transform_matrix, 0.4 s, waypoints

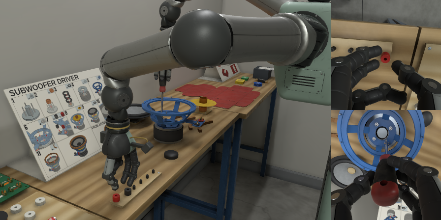R 546 19 1113, 7 3 -100, -39 92 0, 26, tips 0 -23 145, 23 11 148, 0 21 145, -23 10 148. L 431 465 922, -1 0 -100, 1 100 0, 18, tips 0 18 145, 23 -15 147, 0 -17 146, -23 20 108. Base. Camera -15 1076 1380, 43 -84 -32, -88 -47 3
right matrix: -0.920 -0.387 0.070 0.546 -0.385 0.922 0.033 0.019 -0.078 0.004 -0.997 1.113; gripper: 0.026; thumb: 0.000 -0.023 0.145; index: 0.023 0.011 0.148; middle: 0.000 0.021 0.145; ring: -0.023 0.010 0.148
left matrix: -1.000 0.012 -0.012 0.431 0.012 1.000 0.004 0.465 0.012 0.004 -1.000 0.922; gripper: 0.018; thumb: 0.000 0.018 0.145; index: 0.023 -0.015 0.147; middle: 0.000 -0.017 0.146; ring: -0.023 0.020 0.108
base: 0.000 0.000 0.000

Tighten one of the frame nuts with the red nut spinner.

right matrix: -0.872 0.486 0.066 0.543 0.485 0.874 -0.032 0.021 -0.073 0.004 -0.997 1.110; gripper: 0.011; thumb: 0.000 -0.011 0.141; middle: 0.000 0.002 0.138; ring: -0.023 0.009 0.147
left matrix: -1.000 0.012 -0.013 0.431 0.012 1.000 0.004 0.465 0.013 0.004 -1.000 0.922; index: 0.023 -0.014 0.147; middle: 0.000 -0.018 0.146
